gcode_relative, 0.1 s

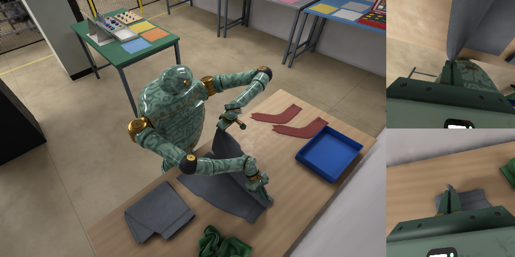R 668 44 919, 65 -1 -76, 1 -100 2, 4. L 295 134 1056, -28 1 -96, -1 -100 -1, 4. Base. Camera 801 -478 1975, -52 41 -75, 67 74 -6

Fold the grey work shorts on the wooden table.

T1 G91 G1 X0.0 Y0.0 Z0.0 A0.0 B0.0 C0.0 S1.9
T2 G91 G1 X-0.2 Y0.3 Z1.4 A0.0 B0.0 C0.0 S2.2
